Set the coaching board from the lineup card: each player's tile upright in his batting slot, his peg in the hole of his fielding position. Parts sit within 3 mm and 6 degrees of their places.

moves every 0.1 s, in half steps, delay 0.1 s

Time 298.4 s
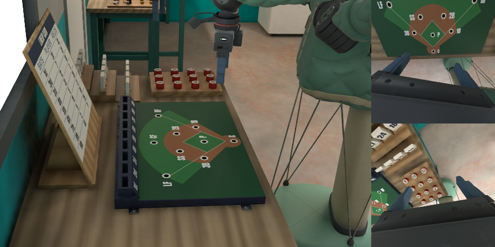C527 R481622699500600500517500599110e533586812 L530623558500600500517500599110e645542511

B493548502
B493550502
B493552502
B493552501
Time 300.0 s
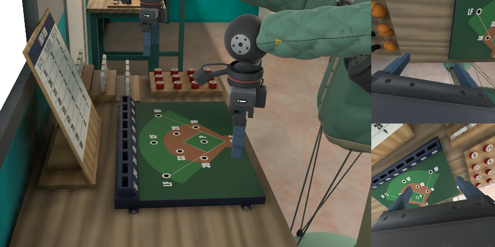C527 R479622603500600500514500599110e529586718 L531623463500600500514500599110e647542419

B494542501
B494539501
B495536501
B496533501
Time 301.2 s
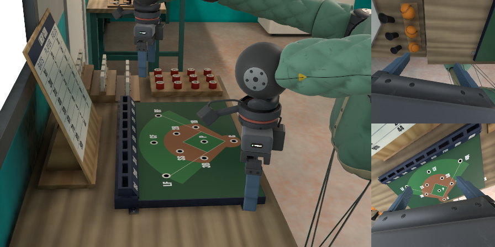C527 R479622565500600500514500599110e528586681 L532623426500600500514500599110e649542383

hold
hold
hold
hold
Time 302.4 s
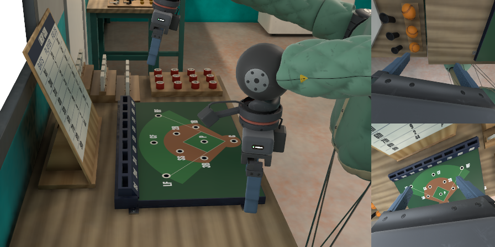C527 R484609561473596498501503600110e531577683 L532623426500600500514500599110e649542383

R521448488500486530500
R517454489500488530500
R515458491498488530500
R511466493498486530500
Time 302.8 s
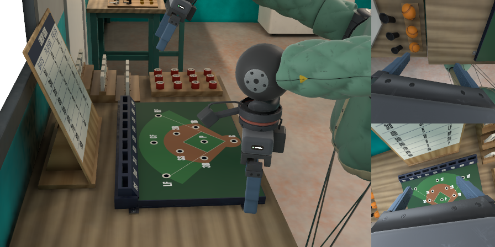C527 R487599558452588494491502600110e534571685 L532623426500600500514500599110e649542383

R508472495500486530500
R506480496500490524500
R504486498499494516500
R502492498499496508500
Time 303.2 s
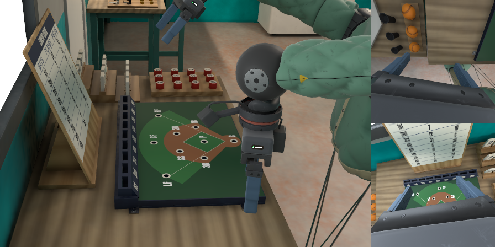C527 R488595557438578489483500598110e536569687 L532623426500600500514500599110e649542383

hold
R502498502
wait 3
R504496504
R506496504
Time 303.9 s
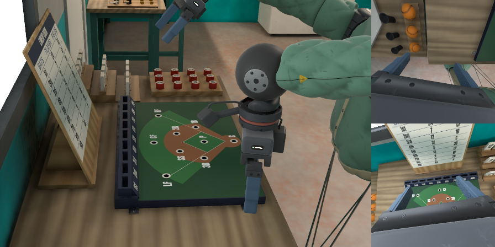C527 R488594557437577489482500598110e536569688 L532623426500600500514500599110e649542383

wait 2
R502496502
hold
R499498510498502500460
R492502525498504500460
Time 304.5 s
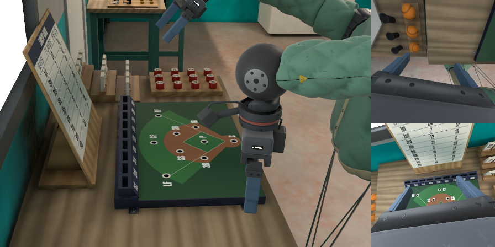C527 R488594557437577489482500598110e536570688 L532623426500600500514500599110e649542383

R480508549496510498460
R466516576494518494460
R457520593493524489460e526526550
R455520597491528489461
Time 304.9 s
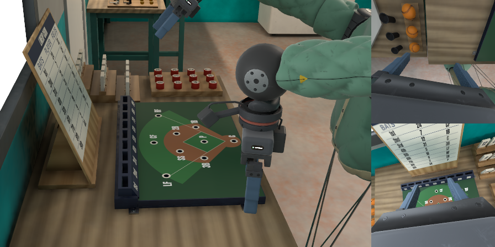C527 R482597570439579492492504600070e542574698 L532623426500600500514500599110e649542383

R457518597491530489500
R455520599491532487500
R455520599491532487500
R454522601491532487500
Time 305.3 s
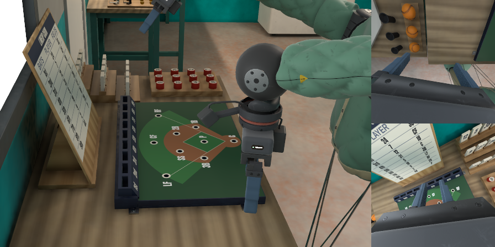C527 R472602591446584500516511598031e548580708 L532623426500600500514500599110e649542383

R457522599491532487500
R457520597493532487500
R457518595493530489500
R457520597491530489500e515516519
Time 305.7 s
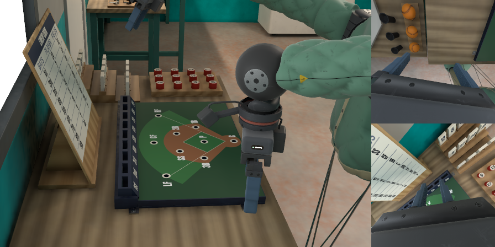C527 R461608613455589506540514590031e553585715 L532623426500600500514500599110e649542383

R457520599491532487500
R457520597491532487500
R457520595491532489500
R457520597491532489500
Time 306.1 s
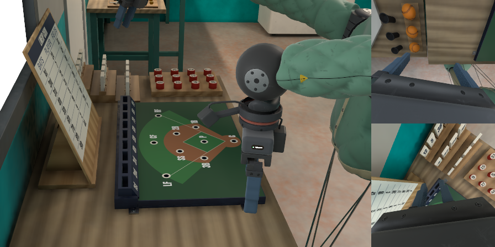C527 R451613635466594509562515577031e556588719 L532623426500600500514500599110e649542382

R459522593491530487500
R459526593493530487500
R459534589493532489500
R464550582491532489500
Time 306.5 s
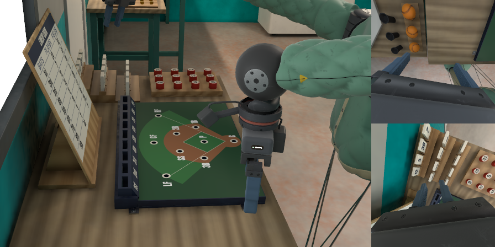C527 R441619655478597509580513558031e556592720 L532623426500600500514500599110e649542382

R471566570491530489500
R476580558493532489500
R485584541493532487500e481534485
R492582525491530487500e483534485
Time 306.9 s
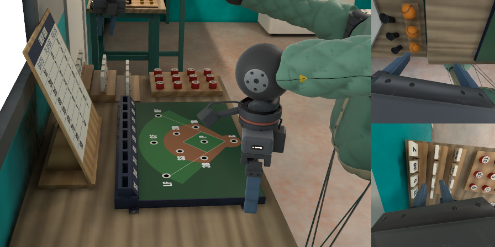C527 R435635670489599506593508536031e554599719 L532623426500600500514500599110e649542383

R497572516491530489500
R501558508493526491500
R504544504494522494500
R504528500496514496500
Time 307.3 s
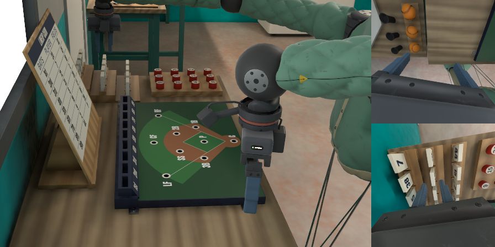C527 R434651673498600501599502515031e553606717 L532623426500600500514500599110e649542383

R504512500498508498500
hold
hold
hold
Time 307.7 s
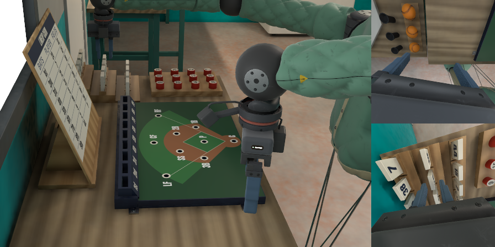C527 R434653672500600500600500510031e553607717 L532623426500600500514500599110e649542383

hold
R502498500
R500498500
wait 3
R498498500
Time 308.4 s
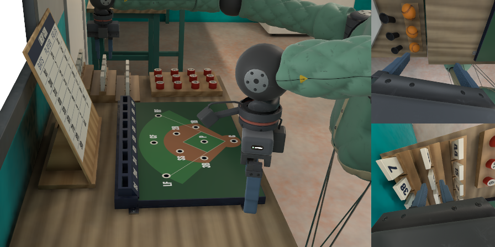C527 R434653672500600500600500510031e552607717 L532623426500600500514500599110e649542383

R494500498
R496516498
R502534500
R504542502
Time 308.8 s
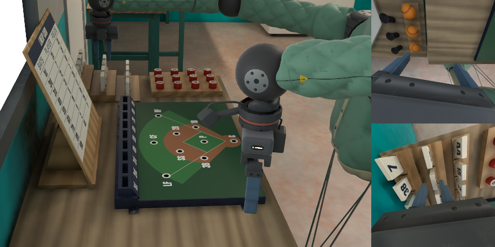C527 R433658672500600500600500510031e552608716 L532623426500600500514500599110e649542383

R504540504
R502530502
R502516500
R502504500
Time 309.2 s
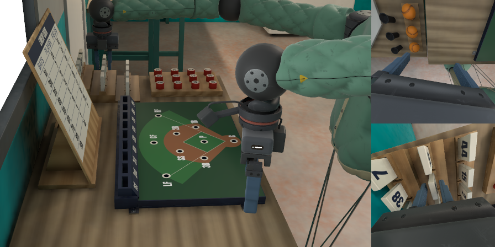C527 R433665672500600500600500510031e552612716 L532623426500600500514500599110e649542383

hold
R502496502498500500469
hold
R502498502500500500500
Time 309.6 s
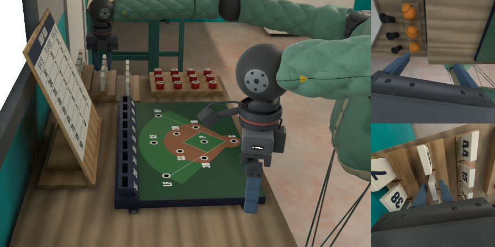C527 R433665672500600500600500510031e552612716 L532623426500600500514500599110e649542383

hold
hold
hold
hold
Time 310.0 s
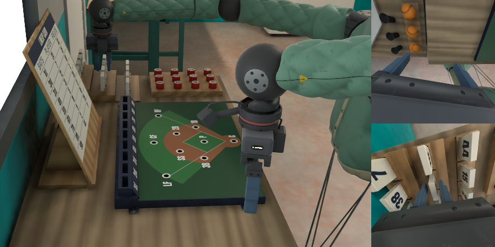C527 R432665672500600500600500510011e552612716 L532623426500600500514500599110e649542383

hold
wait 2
R504480500
R504458500
R502432502
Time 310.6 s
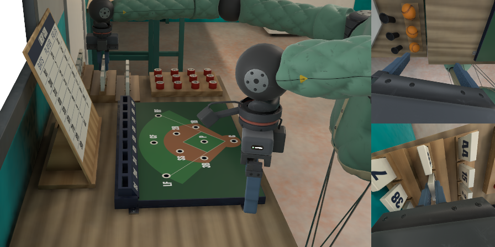C527 R433662672500600500600500510011e552610716 L532623426500600500514500599110e649542383

R502416500
R509420487
R516434469
R526452446
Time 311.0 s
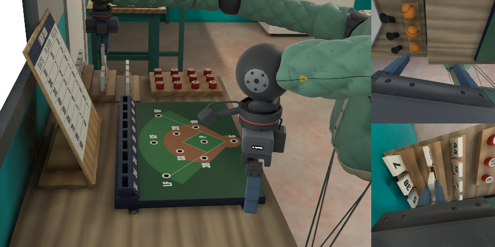C527 R434646670500600500600500510011e551603716 L532623426500600500514500599110e649542383

R534466424e485484485
R541484413
R543496409
R541502405
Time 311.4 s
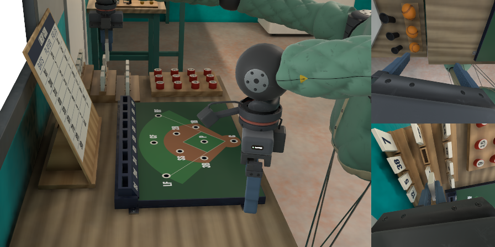C527 R441641652500600500600500510011e550601714 L532623426500600500514500599110e649542383

R541504405
R541504401
R539504405
R537504402
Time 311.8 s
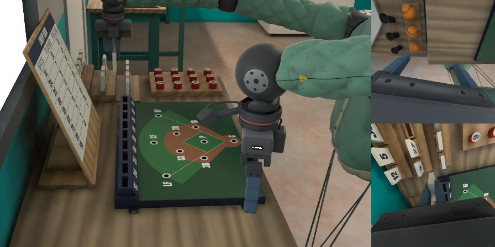C527 R449642630500600500600500510011e546602710 L532623426500600500514500599110e649542383

R535504402
R535502400
R533502402e462498449
R531504402 Le482502495
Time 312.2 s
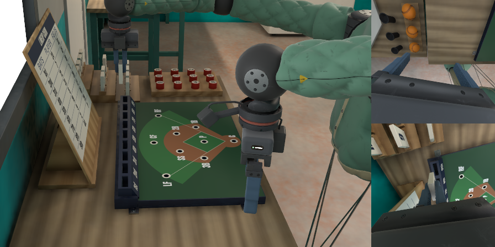C527 R457643608500600500600500510011e539602701 L532623426500600500514500599110e649543383

R531502400
R527502400
R526506398
R524502397
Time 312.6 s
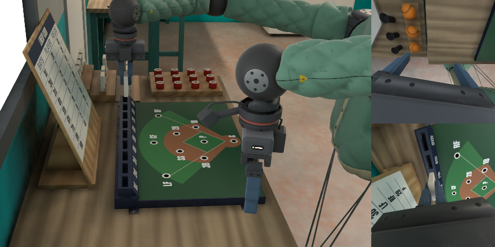C527 R463645585500600500600500510011e531602689 L532623426500600500514500599110e649542383

R522502397
R519504399
R518502397
R516502397
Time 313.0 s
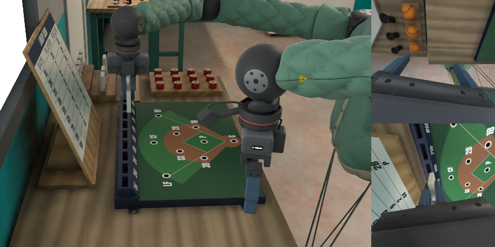C527 R466646562500600500600500510011e522602672 L532623426500600500514500599110e649542383

R513502399
R513504399
R512504397
R510502396
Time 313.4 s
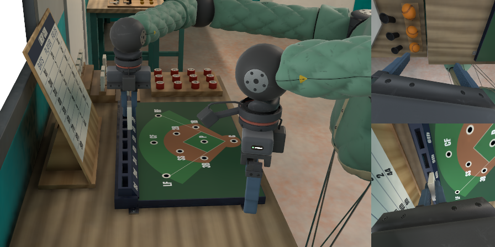C527 R469648539500600500600500510011e516603653 L532623426500600500514500599110e649542383

R508502394
R505502398
R505504402
R505506410
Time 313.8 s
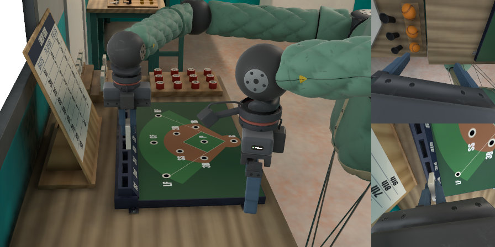C527 R470649515500600500600500510011e513602632 L532623425500600500514500599110e649541383

R506508422
R504508440
R503510456
R504510474
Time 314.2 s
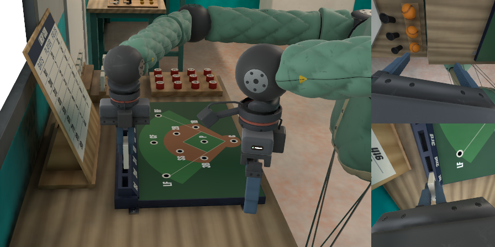C527 R470652499500600500600500510011e512603618 L532623426500600500514500599110e649541383

R503510492
R502510500
R502508502
hold
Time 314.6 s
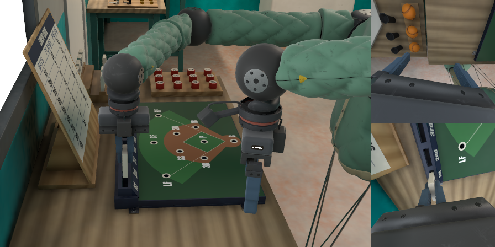C527 R470655497500600500600500510011e512605617 L532623426500600500514500599110e649541383

hold
hold
hold
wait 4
R502508500
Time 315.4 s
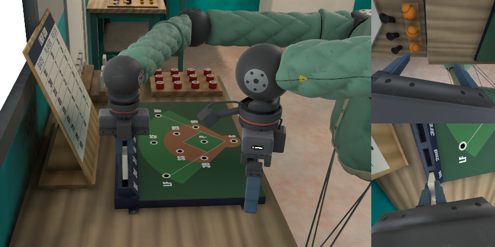C527 R470655497500600500600500510011e512605617 L532623426500600500514500599110e649541383

R502520498
R502526500
R502526500
R502524502
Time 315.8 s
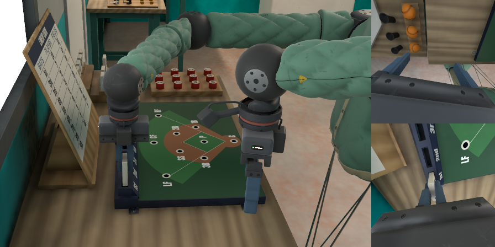C527 R470661496500600500600500510011e512608616 L532623426500600500514500599110e649541383

R504520502
R502514502
R502508502
R504504502
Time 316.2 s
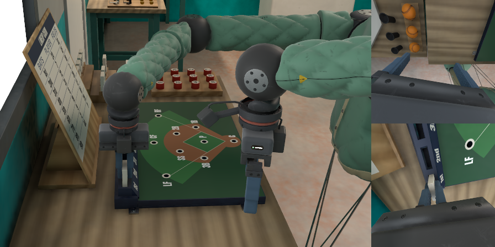C527 R470665496500600500600500510011e512610616 L532623426500600500514500599110e649541383

hold
hold
R502498502500500498520
hold
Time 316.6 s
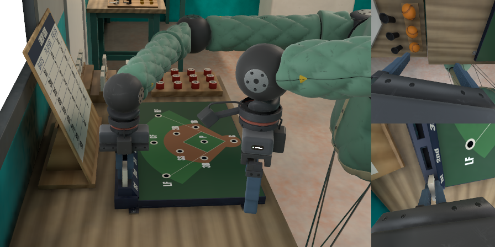C527 R470665496500600500599500510011e512610616 L532623426500600500514500599110e649541383

R502498502500500500500
R504496500
hold
R502494502
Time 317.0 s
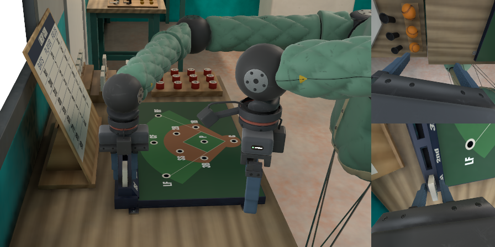C527 R470665496500600500599500510031e512610616 L532623426500600500514500599110e649541383

R502484502
R502468502
R504450506
R505434516
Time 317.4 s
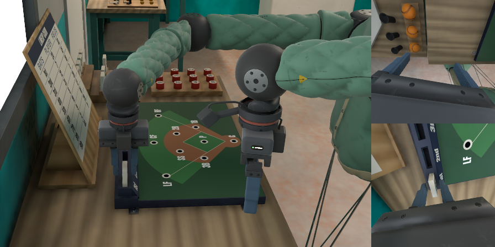C527 R470659497500600500599500510031e512607617 L532623426500600500514500599110e649541383

R503432538
R503446564
R506464589
R505480601
